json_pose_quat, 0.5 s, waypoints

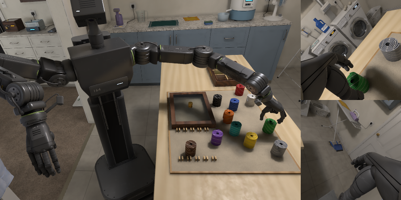R 503 -265 270, 0 0 -100, 100 0 0, 81, tips 13 -10 103, 18 89 104, 3 90 105, -11 90 102, -24 88 86. L 585 605 95, 0 0 -100, -68 -74 0, 58, tips 12 -4 105, 20 -74 105, 6 -75 105, -8 -34 55, -18 -33 50. Base. Camera 965 -140 723, -75 31 -59, 43 90 -7
{"right": {"position": [0.503, -0.265, 0.270], "rotation": [0.001, -0.707, -0.707, 0.001], "gripper": 0.081, "thumb": [0.013, -0.010, 0.103], "index": [0.018, 0.089, 0.104], "middle": [0.003, 0.090, 0.105], "ring": [-0.011, 0.090, 0.102], "little": [-0.024, 0.088, 0.086]}, "left": {"position": [0.585, 0.605, 0.095], "rotation": [0.000, 0.932, -0.363, -0.001], "gripper": 0.058, "thumb": [0.012, -0.004, 0.105], "index": [0.020, -0.074, 0.105], "middle": [0.006, -0.075, 0.105], "ring": [-0.008, -0.034, 0.055], "little": [-0.018, -0.033, 0.050]}, "base": [0.000, 0.000, 0.000]}

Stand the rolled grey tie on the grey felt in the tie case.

{"right": {"rotation": [0.000, -0.707, -0.707, 0.000]}, "left": {"position": [0.584, 0.604, 0.096], "middle": [0.005, -0.074, 0.105], "ring": [-0.008, -0.034, 0.056], "little": [-0.017, -0.033, 0.049]}, "base": [0.017, -0.009, 0.000]}
